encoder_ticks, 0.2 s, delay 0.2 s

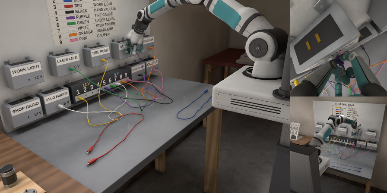R joints 13 51 59 12 37 159, 876 -154 244, 56 0 -83, -83 -1 -56, 39, tips 0 28 100, 11 3 144, 16 22 109, -16 22 108, -14 4 145. Torso joints 752. Base. Camera -159 949 526, 60 -71 -36, -78 -63 -5
2196,2626,2718,2189,2474,3852,39,0,28,100,11,3,144,16,22,109,-16,22,108,-14,4,145,752,0,0,2048

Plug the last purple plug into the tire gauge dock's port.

2196,2633,2709,2189,2472,3852,39,0,28,100,1,-1,140,16,22,109,-16,22,108,-2,0,141,752,0,0,2048
